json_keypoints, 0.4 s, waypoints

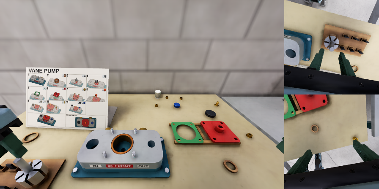R 370 -390 184, 0 -1 -100, -5 -100 1, 110. L 380 329 156, 0 0 -100, 0 100 0, 40. Base. Camera 236 0 409, 86 0 -51, 0 -100 0
{"right": {"points": [370.5, -389.0, 304.0, 373.9, -325.0, 183.5, 366.9, -454.8, 184.4]}, "left": {"points": [379.6, 329.3, 276.4, 379.9, 359.4, 156.4, 379.8, 299.4, 156.4]}, "base": [0.0, 0.0, 0.000]}

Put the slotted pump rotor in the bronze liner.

{"right": {"points": [370.3, -388.9, 304.0, 373.7, -324.9, 183.6, 366.7, -454.7, 184.5]}, "left": {"points": [376.9, 329.4, 226.3, 377.4, 359.6, 106.3, 376.8, 299.6, 106.2]}, "base": [-0.1, 0.0, 0.000]}
